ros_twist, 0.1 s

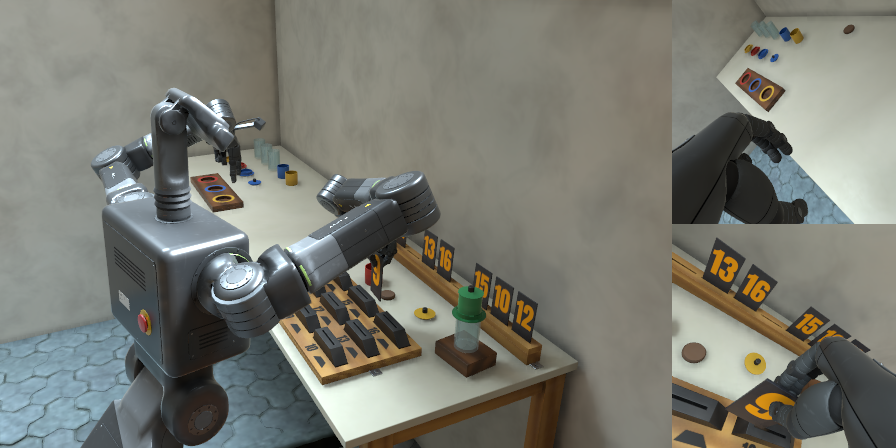R 508 -26 183, 3 -1 -100, 92 -38 3, 0, tips 15 38 124, 23 52 125, 6 52 125, -10 42 56, -22 42 51. L 425 500 289, 0 0 -100, -57 -82 0, 49, tips 15 -15 125, 24 -79 126, 6 -78 125, -10 -40 66, -21 -39 60. Base. Camera -403 -976 850, 58 71 -40, 77 -64 -1

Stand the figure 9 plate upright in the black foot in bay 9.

right_twist: {linear: {x: -0.178, y: 0.158, z: -0.001}, angular: {x: 0.08, y: -0.08, z: 0.16}}
right_gripper: {position: 0.000}
right_thumb: {thumb_x: 0.000, thumb_y: 0.000, thumb_z: 0.000}
right_index: {index_x: 0.000, index_y: 0.000, index_z: 0.000}
right_middle: {middle_x: 0.000, middle_y: 0.000, middle_z: 0.000}
right_ring: {ring_x: 0.000, ring_y: 0.000, ring_z: 0.000}
right_little: {little_x: 0.000, little_y: 0.000, little_z: 0.000}
left_twist: {linear: {x: 0.000, y: 0.000, z: 0.000}, angular: {x: 0.00, y: 0.00, z: 0.00}}
left_gripper: {position: 0.048}
left_thumb: {thumb_x: 0.000, thumb_y: 0.000, thumb_z: 0.000}
left_index: {index_x: 0.000, index_y: 0.000, index_z: 0.000}
left_middle: {middle_x: 0.000, middle_y: 0.000, middle_z: 0.000}
left_ring: {ring_x: 0.000, ring_y: 0.000, ring_z: 0.000}
left_little: {little_x: 0.000, little_y: 0.000, little_z: 0.000}
cmd_vel: {linear: {x: 0.000, y: 0.000}, angular: {z: 0.00}}
